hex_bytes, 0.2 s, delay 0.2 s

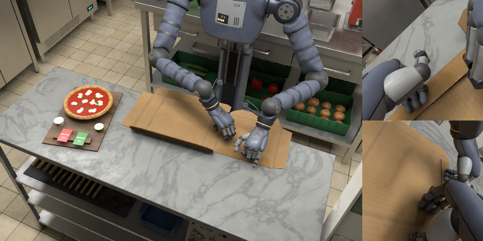R 187 1130 1013, -1 100 0, 82 1 -58, 44, tips 15 17 125, 21 76 126, 4 78 126, -12 77 122, -28 79 110. L 277 1144 890, -6 99 -10, 51 12 85, 0, tips 54 -91 69, 19 -38 107, 5 -37 105, -9 -35 101, -28 -90 109. Base. Camera 1149, 1 72 69, 100 -1 0

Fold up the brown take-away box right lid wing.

8008008008008008007AE8008008008008047F38007F3801800800800800800800800800800800800800FFF8008008007FD84F7CB800800800800800800800800800800800800
